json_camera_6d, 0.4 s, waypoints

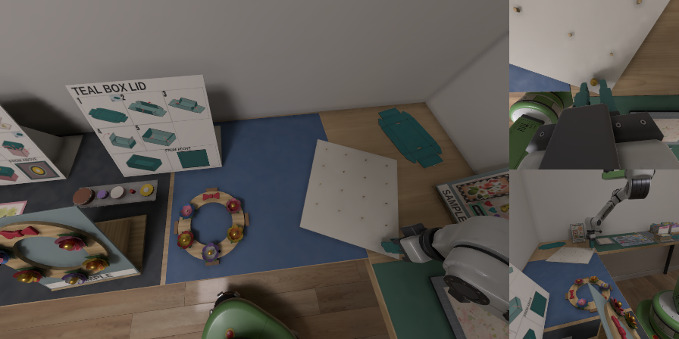R 394 217 486, 0 41 91, 96 -25 12, 22. Base. Head 29 66. Camera 573, 0 -41 -91
{"arm": {"position": [0.394, 0.217, 0.486], "rotation": [-0.276, -0.878, 0.392, 0.961, -0.251, 0.115], "gripper": 0.022}, "base": [0.000, 0.000, 0.000], "head": [0.498, 1.148]}

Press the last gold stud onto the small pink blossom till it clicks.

{"arm": {"position": [0.394, 0.219, 0.492], "rotation": [-0.276, -0.877, 0.392, 0.961, -0.251, 0.115], "gripper": 0.022}, "base": [0.000, 0.000, 0.000], "head": [0.497, 1.148]}
